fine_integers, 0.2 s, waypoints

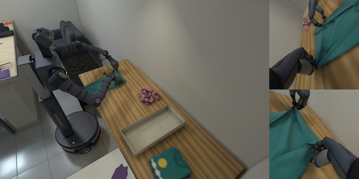R 586 -72 817, 5 2 -100, 91 42 5, 16, tips 15 31 124, 21 62 125, 4 62 125, -12 63 122, -28 64 109. L 657 176 838, 26 3 -97, -33 94 -6, 0, tips 15 -38 125, 21 -50 126, 6 -48 126, -12 -47 121, -28 -49 109. Base. Camera 191 -1228 1896, 33 64 -69, 89 -46 0
58619,-7242,81715,16746,26223,703,1569,1488,3136,12435,2094,6197,12546,389,6212,12542,-1247,6296,12204,-2801,6443,10915,65739,17633,83767,-4945,28395,-263,0,1549,-3803,12490,2144,-5032,12567,556,-4779,12619,-1242,-4731,12139,-2782,-4878,10943,0,0,0

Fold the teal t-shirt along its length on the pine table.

58608,-7274,81503,16740,26227,692,1669,1439,3042,12517,2122,6300,12565,391,6214,12562,-1249,6290,12206,-2792,6487,10914,65788,17596,83796,-4942,28403,-259,0,2101,-7785,10248,1833,-2586,11383,481,-3551,11923,-1242,-4724,12139,-2778,-4940,10942,19,0,0
